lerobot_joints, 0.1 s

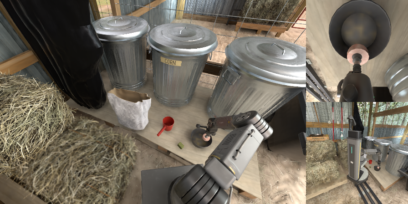R joints 58 81 25 80 125 -31 -80, 444 -319 104, 0 0 -100, 97 -24 0, 0. Torso joints 113. Base. Head -6 48. Camera 18 144 1036, 66 -7 -74, -10 -99 0
{"j1.pos": 58.2, "j2.pos": 81.1, "j3.pos": 25.1, "j4.pos": 80.5, "j5.pos": 125.2, "j6.pos": -30.8, "j7.pos": -79.7, "grip.pos": 0, "t1.pos": 112.5, "forward.pos": 0.0, "left.pos": 0.0, "turn_left.pos": 0.0, "pan.pos": -5.8, "tilt.pos": 48.1}

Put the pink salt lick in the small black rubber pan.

{"j1.pos": 58.1, "j2.pos": 82.8, "j3.pos": 25.0, "j4.pos": 78.9, "j5.pos": 124.9, "j6.pos": -30.6, "j7.pos": -80.0, "grip.pos": 0, "t1.pos": 112.5, "forward.pos": 0.0, "left.pos": 0.0, "turn_left.pos": 0.0, "pan.pos": -5.8, "tilt.pos": 48.2}
